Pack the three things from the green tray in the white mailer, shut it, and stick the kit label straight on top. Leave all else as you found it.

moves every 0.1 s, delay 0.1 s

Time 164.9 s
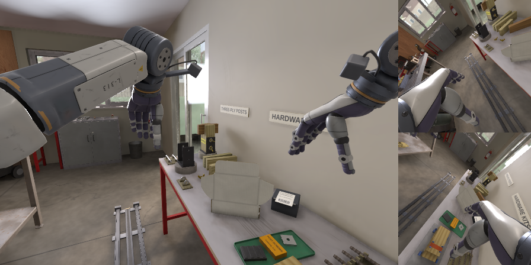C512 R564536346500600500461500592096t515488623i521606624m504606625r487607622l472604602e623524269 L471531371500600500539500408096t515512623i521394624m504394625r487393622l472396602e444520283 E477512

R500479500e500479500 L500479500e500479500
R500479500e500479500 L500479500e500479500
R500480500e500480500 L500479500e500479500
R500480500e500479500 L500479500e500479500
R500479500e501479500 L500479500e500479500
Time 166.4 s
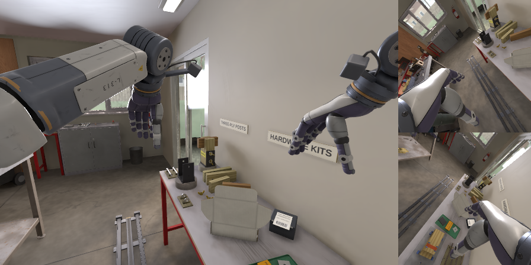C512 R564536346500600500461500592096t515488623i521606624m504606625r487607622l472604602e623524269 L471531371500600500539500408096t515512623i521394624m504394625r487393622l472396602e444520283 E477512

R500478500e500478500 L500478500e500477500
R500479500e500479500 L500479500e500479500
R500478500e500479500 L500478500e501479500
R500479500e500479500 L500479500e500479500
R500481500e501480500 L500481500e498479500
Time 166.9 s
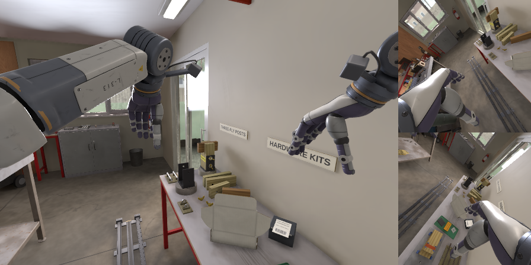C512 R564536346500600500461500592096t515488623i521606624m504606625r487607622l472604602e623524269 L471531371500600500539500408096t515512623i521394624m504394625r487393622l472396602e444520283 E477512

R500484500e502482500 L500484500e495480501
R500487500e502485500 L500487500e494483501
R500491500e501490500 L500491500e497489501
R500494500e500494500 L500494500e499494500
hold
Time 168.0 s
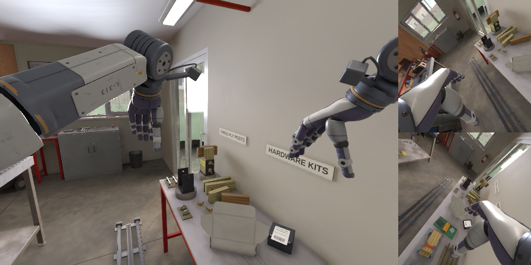C512 R564537346500600500461500592096t515488623i521606624m504606625r487607622l472604602e624526269 L471533371500600500539500408096t515512623i521394624m504394625r487393622l472396602e442520284 E477512

B509500472
B512500465
B514501457
B516502450
B519502445
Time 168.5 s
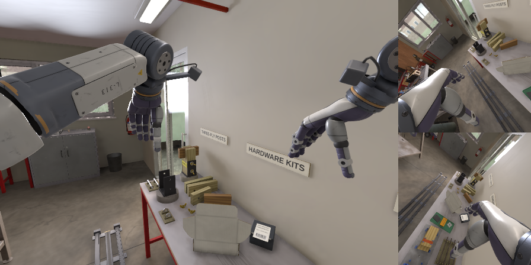C512 R564537346500600500461500592096t515488623i521606624m504606625r487607622l472604602e624526269 L471533371500600500539500408096t515512623i521394624m504394625r487393622l472396602e442520283 E477512

B521503440
B523505435
B524507430
B526508427
B527510424
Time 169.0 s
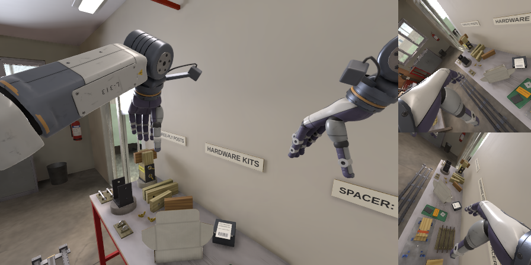C512 R564537346500600500461500592096t515488623i521606624m504606625r487607622l472604602e624526268 L471533371500600500539500408096t515512623i521394624m504394625r487393622l472396602e442520283 E477512

B528513420
B528514418
B528516418
B526518418
B525520418
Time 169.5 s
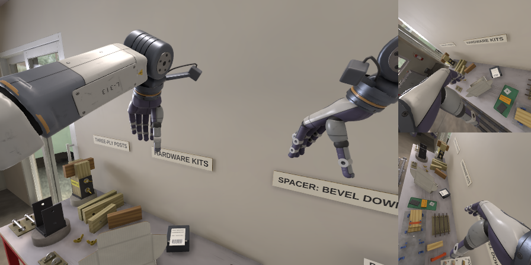C512 R564537346500600500461500592096t515488623i521606624m504606625r487607622l472604602e624526269 L471533371500600500539500408096t515512623i521394624m504394625r487393622l472396602e443520283 E477512

B523521420
B521521422
B518521425
B515521430
B514520434
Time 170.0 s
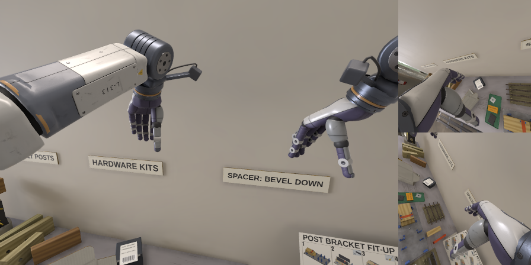C512 R565537346500600500461500592096t515488623i521606624m504606625r487607622l472604602e624526268 L471533371500600500539500408096t515512623i521394624m504394625r487393622l472396602e443520283 E477512

B512519438
B509517443
B507515450
B506514455
B505512462
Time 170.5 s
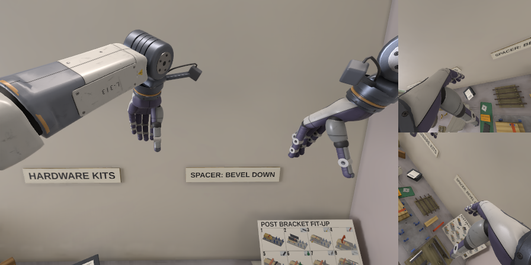C512 R565537346500600500461500592096t515488623i521606624m504606625r487607622l472604602e624526269 L471533371500600500539500408096t515512623i521394624m504394625r487393622l472396602e443520283 E477512

B503509470
B502507478
B501504486
B501502493
hold
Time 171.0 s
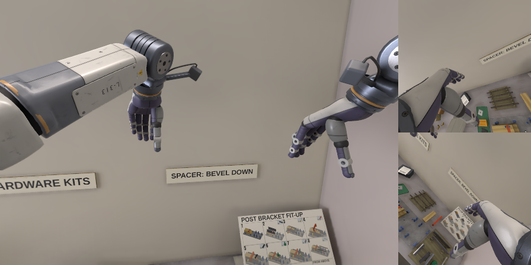C512 R564537346500600500461500592096t515488623i521606624m504606625r487607622l472604602e624526269 L471533371500600500539500408096t515512623i521394624m504394625r487393622l472396602e443520283 E477512

hold
hold
hold
hold
E512510
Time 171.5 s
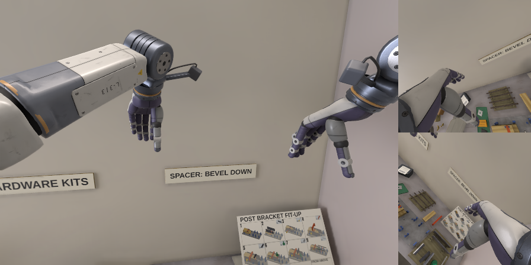C512 R564537346500600500461500592096t515488623i521606624m504606625r487607622l472604602e624525269 L471533371500600500539500408096t515512623i521394624m504394625r487393622l472396602e442520283 E477512

E538532
E571560
E600584
E615596
E611593
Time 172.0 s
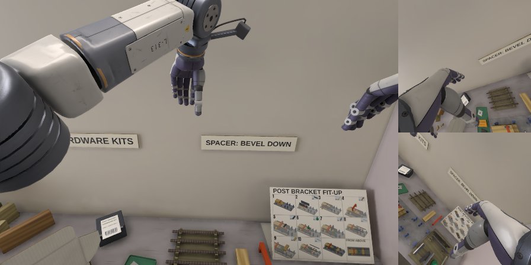C524 R591533326500600500485500599096t515488623i521606624m504606625r487607622l472604602e629521237 L507529374500600500515500401096t515512623i521394624m504394625r487393622l472396602e457516296 E491524

E590575
E556547
hold
hold
hold
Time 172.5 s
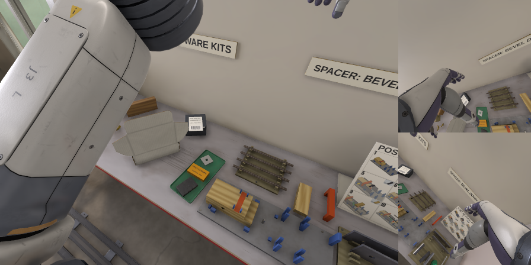C545 R623526281500600500529500596096t515488623i521606624m504606625r487607622l472604602e620514183 L568522360500600500471500404096t515512623i521394624m504394625r487393622l472396602e489509310 E517545

hold
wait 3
L501501500
L502503499498501498500
L505506498496502496500
L507509497493503495500
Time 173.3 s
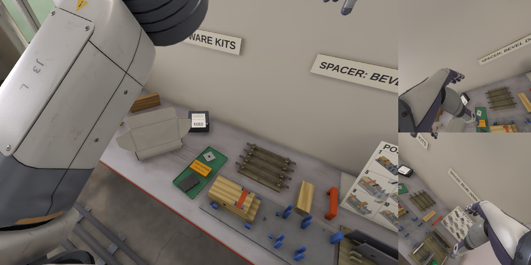C546 R624526279500600500530500595096t515488623i521606624m504606625r487607622l472604602e619514182 L570523359502600498469499405096t515512623i521394624m504394625r487393622l472396602e490509311 E517546

L509511496491504493500
L512513494488505490500e493507510
L513514491486506488500e490508513
L514514489484506487500e490511514
L515512487481506484500e489515516
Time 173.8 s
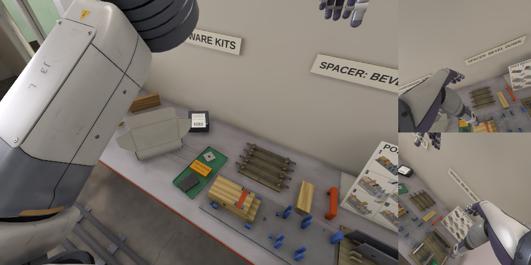C546 R624526279500600500530500595096t515488623i521606624m504606625r487607622l472604602e619514182 L576529354516596479460486409096t515512623i521394624m504394625r487393622l472396602e487513315 E517546

L516509485478506482500e488517517
L514505484475506480500e486519519
L512500484473505479500e484521519
L509494485470503477500e482525520
L506487488468502476500e480527519
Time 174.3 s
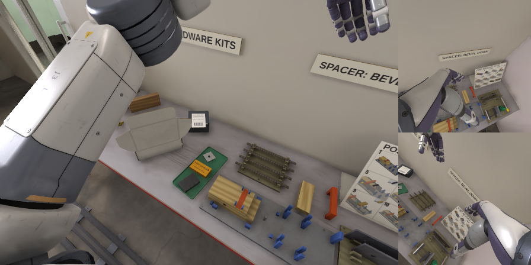C546 R624526279500600500530500595096t515488623i521606624m504606625r487607622l472604602e619514182 L584530345540569440444467424096t515512623i521394624m504394625r487393622l472396602e481521324 E517546

L501481493465501476500e479530518
L495476500463499475500e478532519
L488472508460497475500e474534518
L481469518457496475500e474536516
L473468529455496476500e474537513
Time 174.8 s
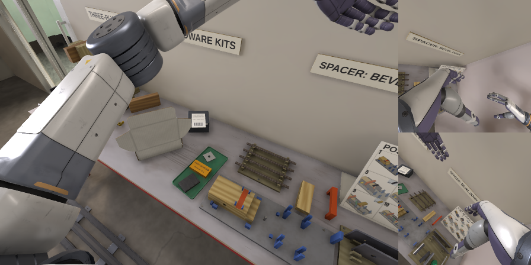C546 R624526279500600500530500595096t515488623i521606624m504606625r487607622l472604602e619514182 L583516343557499418427454450096t515512623i521394624m504394625r487393622l472396602e470537333 E517546

L465471540453495477500e472540511
L458477551452494478500e471539509
L452487560451494479500e468541505
L446497568449495480500e468541502
L442509571449495482500e468539500
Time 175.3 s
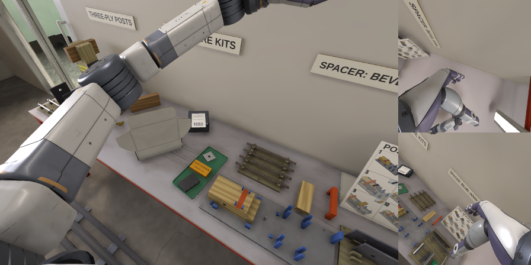C546 R624526279500600500530500595096t515488623i521606624m504606625r487607622l472604602e619514182 L562501369547422460412456481096t515512623i521394624m504394625r487393622l472396602e455556338 E517546

L439522573448496483500e465538496
L439535570448497484500e465537493
L439547565448498485500e465536490
L441557558449499486500e465534487
L440568553448500487500e464531485
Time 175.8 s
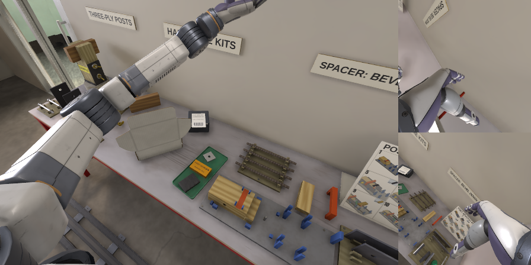C546 R624526279500600500530500595096t515488623i521606624m504606625r487607622l472604602e619514182 L531517407523413544403478507096t515512623i521394624m504394625r487393622l472396602e438574336 E517546

L437578549446499489500e462526483
L430585546445496491500
L424584541447493494500e462513481
L422578532452491496500e466507483
L424568520457491497500e470502485
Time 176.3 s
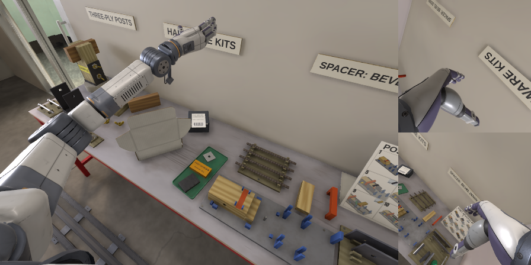C546 R624526279500600500530500595096t515488623i521606624m504606625r487607622l472604602e619514182 L495560433508481598400504508096t515512623i521394624m504394625r487393622l472396602e418586328 E517546

L426562510459490497500e473501485
L429555499461491497500e475499486
L435547490464492497500e476496486
L439540483467492496500e477494487
L444534479469492496500e480494488
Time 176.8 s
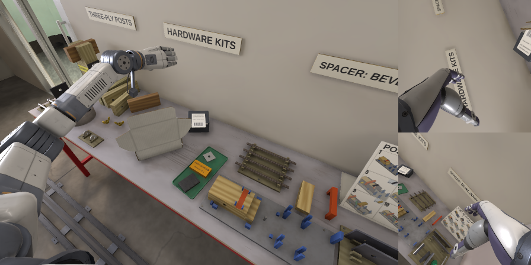C546 R624526279500600500530500595096t515488623i521606624m504606625r487607622l472604602e619514182 L459591434494547588401508489096t515512623i521394624m504394625r487393622l472396602e404586320 E517546

L449528476471492496500e482494488
L454522475474493496500e484494490
L459516476478494497500e486494491
L462511478480494497500e488493492
L466508480483494498500e490493493
